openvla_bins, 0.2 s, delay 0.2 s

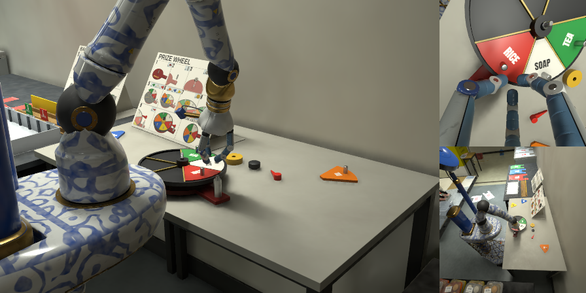R -23 25 1291, -13 82 57, 59 -40 70, 17, tips 0 -17 147, 14 8 147, -15 8 147. Base. Camera 576, -2 -94 -35

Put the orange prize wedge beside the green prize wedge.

171 124 136 127 177 137 45 128 128 128 128 128 128 128 128 128 128 128 128
